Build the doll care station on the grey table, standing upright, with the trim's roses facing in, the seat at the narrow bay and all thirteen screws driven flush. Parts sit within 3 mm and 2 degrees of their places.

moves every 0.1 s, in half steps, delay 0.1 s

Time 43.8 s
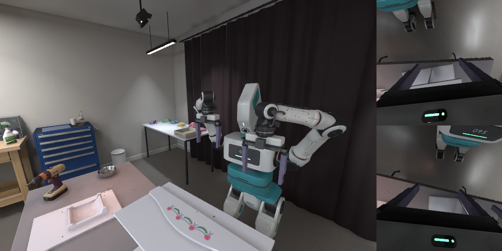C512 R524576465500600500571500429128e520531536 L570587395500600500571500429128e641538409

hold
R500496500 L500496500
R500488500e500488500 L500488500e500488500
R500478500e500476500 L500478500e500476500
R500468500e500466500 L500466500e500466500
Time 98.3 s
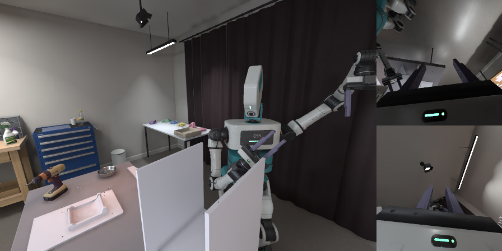C512 R588546400552422465551562440040e539647479 L686533419483594470588500452090e717524488

hold
hold
R500500500
R499502494502502499500
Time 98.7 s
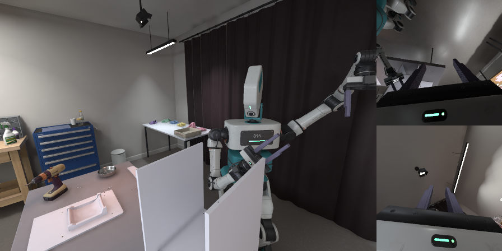C512 R588548396551425458549565443040e537647479 L686533419483594470588500452090e717524488

R495514464511512496500
R491534431525524492500
R493564406539532495500
R492594397549536501500
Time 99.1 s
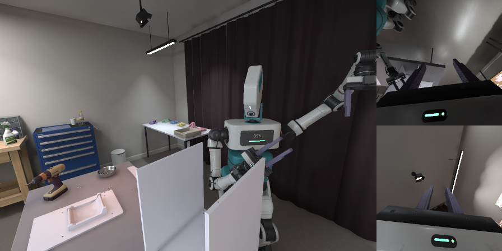C512 R587551388544428447546569444040e538647479 L686533419483594470588500452090e717524488

R478618406552542506500
R463636419554546508500
R447642439551552507500
R432638461546556507500
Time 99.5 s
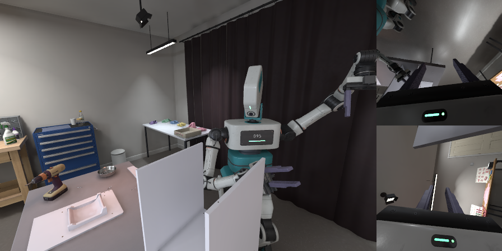C512 R582579366520459411528590465040e524643475 L686533418483594470588500452090e717524488

R416632488544560507500
R402624512539562507500
R395614539533564508500
R394600561527566510500
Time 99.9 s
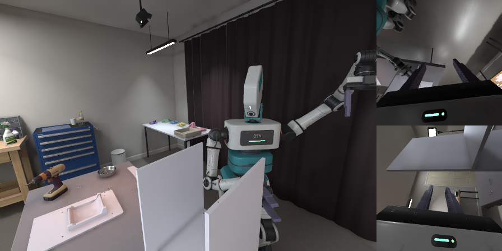C512 R563607365479489403511598486040e535648484 L686533419483594470588500452090e717524488

R403580575520562507500e541514541
R413560577515554505500
R433542568510542505500
R453528554506532506500
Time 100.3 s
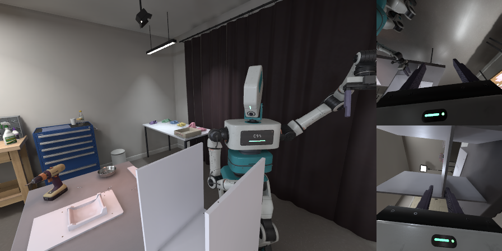C512 R545623379444499417503600497040e540650490 L686534419483594470588500452090e717524488

R472514531502518503500
hold
R498498501500502500500
hold
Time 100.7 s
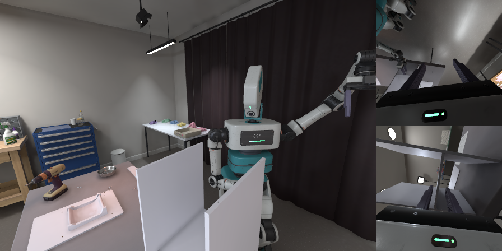C512 R538627386433500426500600500040e542651494 L686533419483594470588500452090e717524488

hold
hold
hold
R479500480
R459500459501500497500
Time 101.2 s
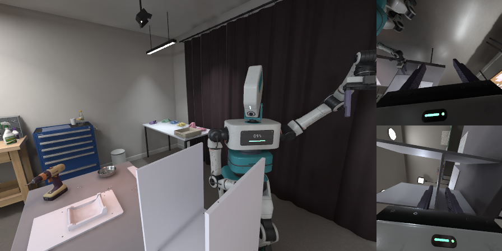C512 R539626386432500426500600500040e542651494 L686534419483594470588500452090e717524488

R448502447
R446500444
R446500441
R446500441
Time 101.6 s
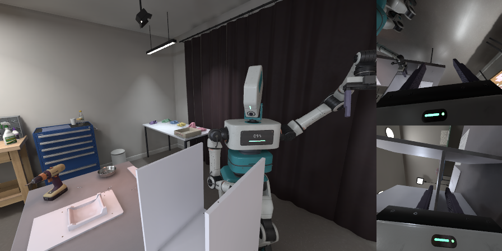C512 R528626376432500427501600500040e538650487 L686534419483594470588500452090e717524488

R447502443500500500500
R448500445
R454500451
R462500460
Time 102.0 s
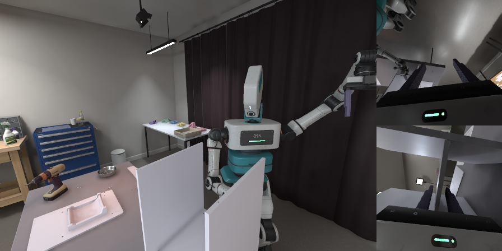C512 R515626362432500427500600500040e532646477 L686533419483594470588500452090e717524488

R478500478
R493500492
hold
R501500502500500500460
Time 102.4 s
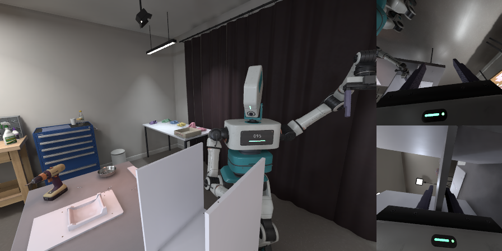C512 R511627357432500427501600500040e531645475 L686533419483594470588500452090e717524488

hold
hold
hold
hold
hold
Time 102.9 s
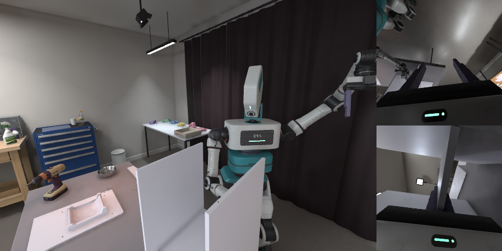C512 R511626358432500427500600500009e531645475 L686533419483594470588500452090e717524488

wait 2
R502492499500500500500
R502478499499500503500
R502464499
R502448499498500504500
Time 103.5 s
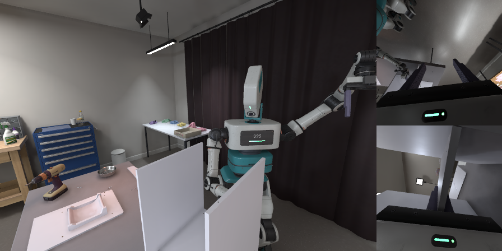C512 R511626358432500427500600500009e531645475 L686534418484594470588500452090e717524488

R504438500494498506500 L503498505
R504438502487498510500
R499442503
hold
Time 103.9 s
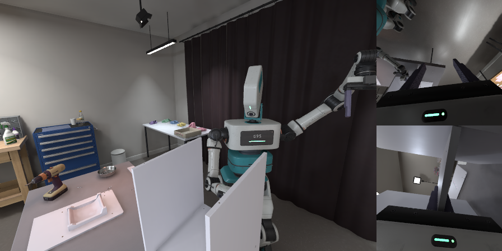C512 R511619357433502426501600502009e532644473 L686533418484594470588500452090e717524488

hold
hold
hold
R500476504
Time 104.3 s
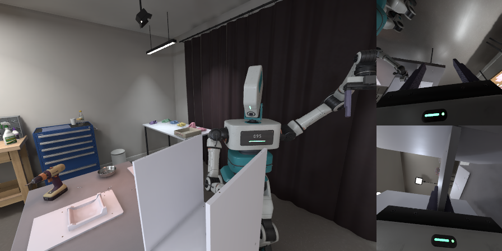C512 R511617357433502426501600502009e532643472 L686533418484594470588500452090e717524488

R500478504491502508500
R500478504
hold
hold
R485476514490490506500
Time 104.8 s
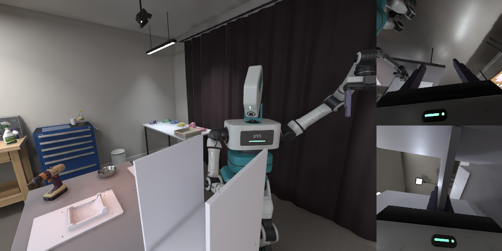C512 R511618357432502426501600502009e532643472 L686533418484594470588500452090e717524488

R469478526490478506500
R461478535490476506500e408506569
R459472536488480507500
R461470533486480508500
